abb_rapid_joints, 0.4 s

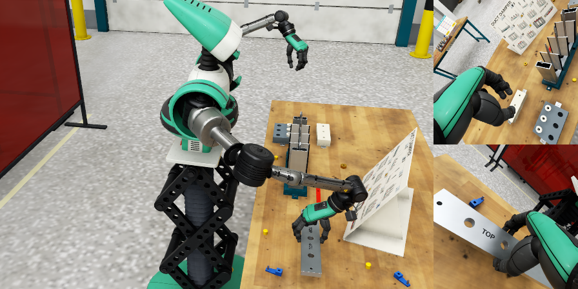R joints 82 53 -100 75 103 -107 -158, 402 -359 69, -4 0 -100, -100 0 4, 52, tips 15 14 124, 24 81 125, 6 81 125, -10 43 56, -22 42 50. L joints 97 111 -69 115 117 -82 -26, 317 427 357, -1 0 -100, -81 58 1, 21, tips 15 -29 124, 24 -64 126, 6 -64 126, -10 -40 66, -21 -39 59. Torso joints 345. Base. Camera 289 -1487 1012, -14 86 -49, 99 16 0
T_ROB_R: MoveAbsJ [82.0,53.1,-100.0,75.3,103.4,-107.1,-157.6], vmax, fine, tool0;
T_ROB_R: g_MoveTo 52.4;
T_ROB_R: Set_thumb [15.1,13.8,124.2];
T_ROB_R: Set_index [23.7,81.2,125.2];
T_ROB_R: Set_middle [6.4,81.2,125.0];
T_ROB_R: Set_ring [-9.7,42.5,55.8];
T_ROB_R: Set_little [-22.0,41.9,50.5];
T_ROB_L: MoveAbsJ [97.3,110.5,-68.5,114.9,117.5,-82.0,-26.5], vmax, fine, tool0;
T_ROB_L: g_MoveTo 20.5;
T_ROB_L: Set_thumb [14.9,-28.7,124.1];
T_ROB_L: Set_index [23.6,-64.2,125.7];
T_ROB_L: Set_middle [6.1,-64.3,125.8];
T_ROB_L: Set_ring [-10.0,-40.0,66.4];
T_ROB_L: Set_little [-21.1,-38.6,59.5];
Set_torso [345.1];
Set_base [0.0,0.0,0.0];

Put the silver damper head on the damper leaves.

T_ROB_R: MoveAbsJ [94.1,54.7,-99.7,84.8,112.2,-115.8,-147.1], vmax, fine, tool0;
T_ROB_R: g_MoveTo 37.4;
T_ROB_R: Set_thumb [16.2,38.2,119.3];
T_ROB_R: Set_index [22.6,68.1,123.4];
T_ROB_R: Set_middle [6.1,68.0,121.9];
T_ROB_R: Set_ring [-9.8,42.3,56.0];
T_ROB_R: Set_little [-21.7,41.9,50.3];
T_ROB_L: MoveAbsJ [97.4,110.6,-68.4,114.8,117.6,-82.1,-26.6], vmax, fine, tool0;
T_ROB_L: Set_index [23.6,-64.3,125.7];
T_ROB_L: Set_little [-20.8,-38.7,59.6];
Set_torso [344.1];
Set_base [0.0,0.1,0.0];
